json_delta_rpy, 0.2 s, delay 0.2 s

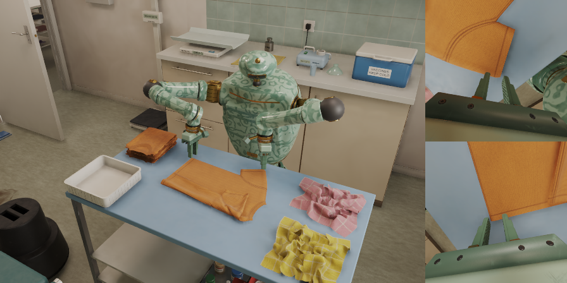R 435 -187 38, 9 0 -100, 99 -7 9, 27. L 364 139 39, 7 4 -100, -87 -48 -8, 27. Base. Camera 1655 619 1001, -74 -42 -52, -49 87 -2

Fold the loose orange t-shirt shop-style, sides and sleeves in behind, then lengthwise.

{"right": {"position": {"x": -2.9, "y": -2.0, "z": -14.6}, "rotation": {"roll": 0.2, "pitch": 0.7, "yaw": 0.0}}, "left": {"position": {"x": 0.4, "y": 2.1, "z": -15.5}}}
